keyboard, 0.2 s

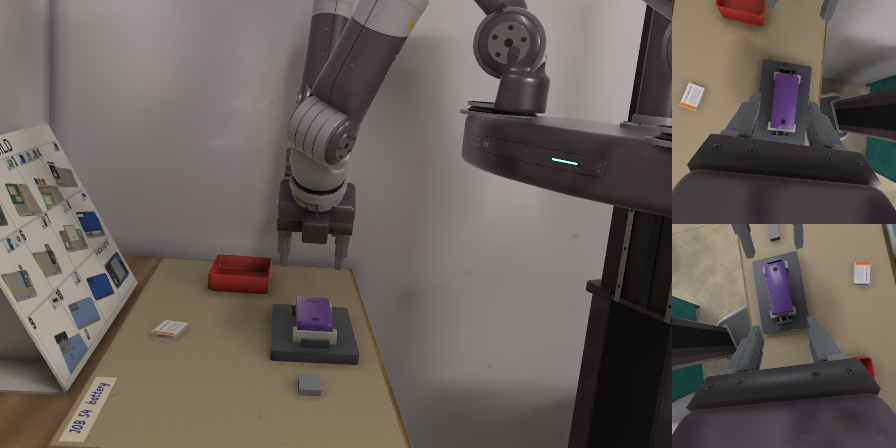R -17 239 1099, 3 80 -60, -100 0 -6, 61. L -11 251 960, -1 81 59, 100 -1 3, 63. Base. Camera 391, 2 21 98, 100 -8 0

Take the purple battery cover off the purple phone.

L> a2 f8 w2 i3 q1 j1
